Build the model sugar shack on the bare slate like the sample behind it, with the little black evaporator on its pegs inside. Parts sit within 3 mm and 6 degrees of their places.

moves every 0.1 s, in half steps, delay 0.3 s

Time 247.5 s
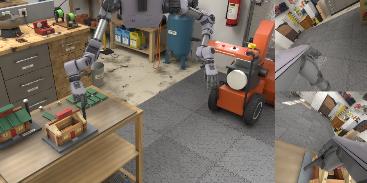C530 R419715587502600493545493411009t515535624i522559625m505559624r488543555l472541551e420677689 L621729676500600500494500600096t515512623i526395624m505394625r484394622l460398603e632644772

Rt500500499m500501500
Rt500498500i500503501m500503500
Rt500492500i501507500m500508500r500499503l500499502
Rt500491500i501508500m500509500r500499505l501498505
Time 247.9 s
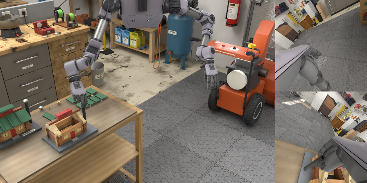C530 R419715587502600493545493411012t515533624i522560625m505560625r488543555l472541551e420677689 L621729676500600500493500600096t515512623i526395624m505394625r484394622l460398603e632644772

Rt500494501i500505500m500505501r500499506l501497505
Rr500499506l500498506
Rr500499505
R500498500r500499504l500500503
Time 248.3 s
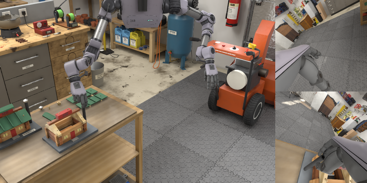C530 R419715587502600493545493411025t515527624i522567625m505567625r488542558l472540553e420677689 L621729676500600500493500600096t515512623i526395624m505394625r484394622l460398603e632644772

R500482500
R500464500
R496456500500502500500
R488462506500504500500
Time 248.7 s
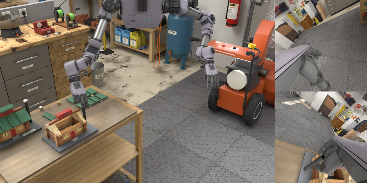C530 R419715587502600493545493411029t515525625i522569625m505569626r489541564l473538558e420677689 L621729676500600500494500600096t515512623i526395624m505394625r484394622l460398603e632644772

R467472519500510500500
R443482532502514500500t500499500i500501500m500501500
R425498544504518500500t500496500i500504500m500504500
R414512551502520500500
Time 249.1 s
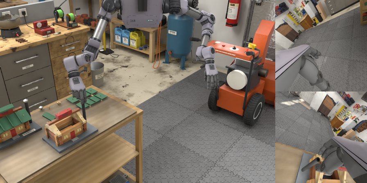C530 R418707588501600493544493411029t515525625i522569625m505569626r489540566l473538559e418676690 L621729676500600500494500600096t515512623i526395624m505394625r484394622l460398603e632644772

R412528553502520500500
R412538553504518500500
R416546551504518500500
R415550549502518500500
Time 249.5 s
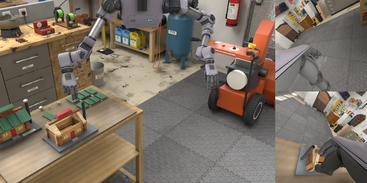C530 R403706596500600494533494406034t515522625i523572625m505572626r489540566l473538559e405674700 L621729676500600500494500600096t515512623i526395624m505394625r484394622l460398603e633643772

R417552549502516500500
R417552547502516500500
R417550547502516500500
R417550547502514500500
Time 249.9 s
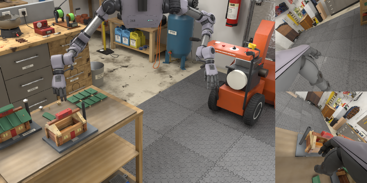C530 R385715607500600496520496402036t515521625i523572625m505572626r489540566l473538559e392669712 L621729676500600500494500600096t515512623i526395624m505394625r484394622l460398603e633643772

R417548545502512500500
R413548547502514500500
R415542545502514502500
R417538545502512502500
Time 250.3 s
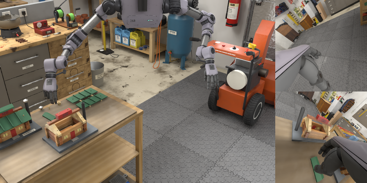C530 R367726617500600498509498400036t515521625i523573625m505572626r489540566l473538559e386664719 L621729676500600500494500600096t515512623i526395624m505394625r484394622l460398603e632643772

R425530536500510500500
R437526530500510500500
R455524521
R472520515
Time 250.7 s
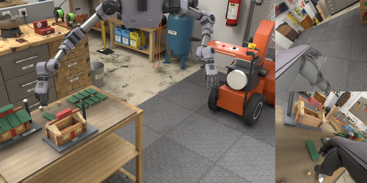C530 R351734626500600499500499400036t515521625i523573625m505572626r489540566l473538559e383661720 L621729676500600500494500600096t515512623i526395624m505394625r484394622l460398603e632644772

R488514506
hold
R500502500
hold
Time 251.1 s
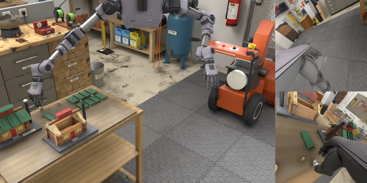C530 R339740632500600499495499400036t515521625i523573625m505572626r489540566l473538559e383660716 L621729676500600500493500600096t515512623i526395624m505394625r484394622l460398603e632644772

hold
hold
R498508500
R498518500
R500522498
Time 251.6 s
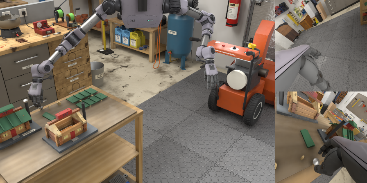C530 R338741632500600499495499400036t515521625i523573625m505572626r489540566l473538559e384661715 L621729676500600500493500600096t515512623i526395624m505394625r484394622l460398603e632644772

R500520500
R500518500
R500518500
hold
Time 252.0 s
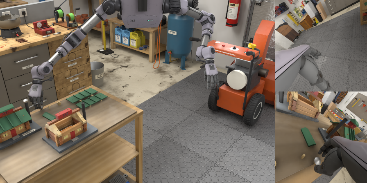C530 R338744632500600499495499400036t515521625i523573625m505572626r489540566l473538559e385662712 L621729676500600500494500600096t515512623i526395624m505394625r484394622l460398603e632644772

hold
hold
Rt500504500i500498500m500498500
Rt500507500i499495500m500494500
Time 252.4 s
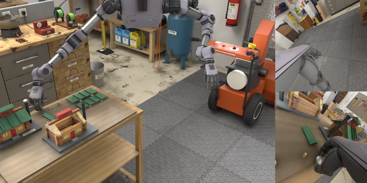C530 R338747632500600499495499400036t515521625i523573625m505572626r489540566l473538559e387663709 L621729676500600500493500600096t515512623i526395624m505394625r484394622l460398603e632644772

Rt500507500
Rt500506500i499495500m500494500
Rt500504500i499494500m500495500
Rt500506498i500497499m500497499
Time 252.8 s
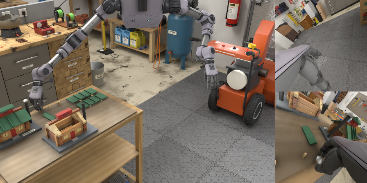C530 R338747632500600499495499400029t515525625i522570626m505569626r489540566l473538559e387663709 L621729676500600500493500600096t515512623i526395624m505394625r484394622l460398603e632644772

Rt501514495i500494498m500495497r500500498l500500498
Rt502519493i499493497m500493496r500500497
R500498500t502519494i499492498m500492497l500500497
R500484500t502519494i499490497m500491496r500500497
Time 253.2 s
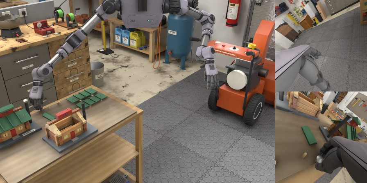C530 R338747632500600499495499400023t515528625i522566626m505565626r489540566l473538559e387663709 L621729676500600500494500600096t515512623i526395624m505394625r484394622l460398603e632644772

R500470500r500500497l500500498
R510468496i499489497l500500498
R526472487m500491497r500500497l500500498
R553472474l500500498
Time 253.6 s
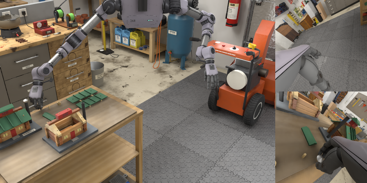C530 R338746632500600499495499400021t515531624i522567625m505566625r489540563l473538556e387662710 L621729676500600500494500600096t515512623i526395624m505394625r484394622l460398603e632644772

R573466466
R585460459r500501498l500501498
R587456457
R587452453
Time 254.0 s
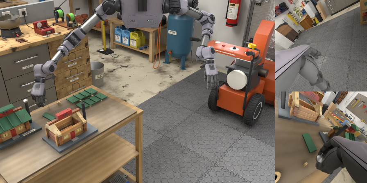C530 R346738628500600500495500400020t515530624i522566625m505565625r489540559l473538554e384662717 L621729676500600500494500600096t515512623i526395624m505394625r484394622l460398603e632644772

R583450455r500501499l500501499
R583448453
R585444451
R583448451
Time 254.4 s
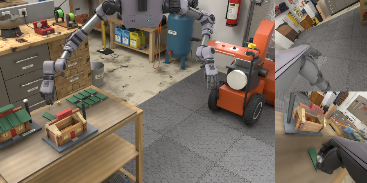C530 R364729619500600500495499400020t515530624i522566625m505565625r488541557l473539552e387665721 L621729676500600500493500600096t515512623i526395624m505394625r484394622l460398603e632644772

R582446449
R582448449
R584450449
R586456447
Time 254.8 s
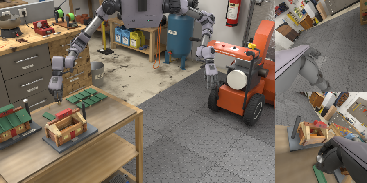C530 R382717609500600499495499400020t515530624i522566625m505565625r488542556l472539552e393671715 L621729676500600500493500600096t515512623i526395624m505394625r484394622l460398603e632644772

R584460447
R584466447
R577476452
R565484460
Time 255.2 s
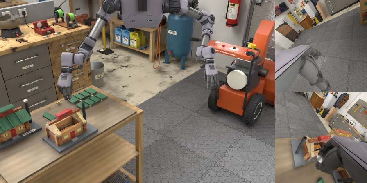C530 R399707598500600499495499400020t515530624i522566625m505565625r488542556l472539552e407677703 L621729676500600500493500600096t515512623i526395624m505394625r484394622l460398603e632644772

R551492468
R537502477
R524508487
R512508494
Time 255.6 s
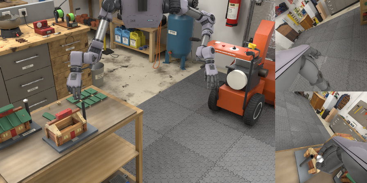C530 R415702588500600499495499400020t515530624i522566625m505565625r488542556l472539552e424679690 L621729676500600500493500600096t515512623i526395624m505394625r484394622l460398603e632644772

R502506498
hold
hold
hold
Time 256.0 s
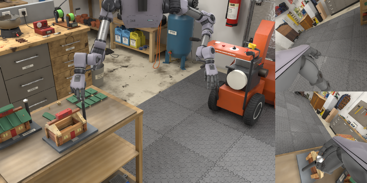C530 R419704586500600500495500400020t515530624i522566625m505565625r488542556l472539552e431679687 L621729676500600500493500600096t515512623i526395624m505394625r484394622l460398603e632644772

R498502502
R498504504498500498500
R498504504496502498500
R500504504494502498500
R500504502494500500500
R500504502496500500500
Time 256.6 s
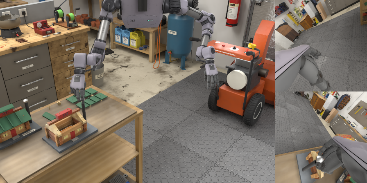C530 R419704586501600499495499400020t515530624i522566625m505565625r488542556l472539552e430680687 L621729676500600500493500600096t515512623i526395624m505394625r484394622l460398603e632644772

hold
hold
R500500500
hold
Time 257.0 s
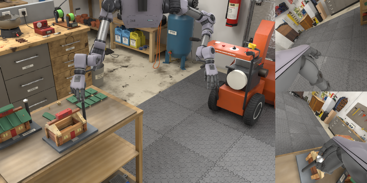C530 R419705587501600495494495400020t515530624i522566625m505565625r488542556l472539552e430681690 L621729676500600500494500600096t515512623i526395624m505394625r484394622l460398603e632644772

hold
R500500500498500500500
hold
R498504500
R498504500
R500506500
R500504502
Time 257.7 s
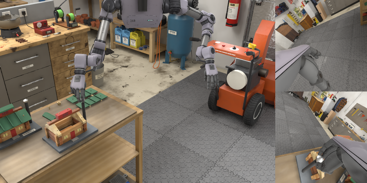C530 R419705587501600494494494400020t515530624i522566625m505565625r488542556l472539552e429681691 L621729676500600500493500600096t515512623i526395624m505394625r484394622l460398603e632644772

R502504500
hold
R500502498
R500502500
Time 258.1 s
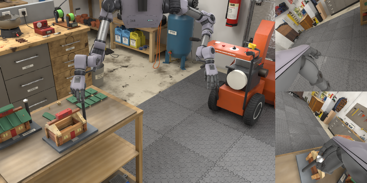C530 R419706587501600494494494400020t515530624i522566625m505565625r488542556l472539552e429681691 L621729676500600500493500600096t515512623i526395624m505394625r484394622l460398603e632644772

hold
hold
hold
R500504500
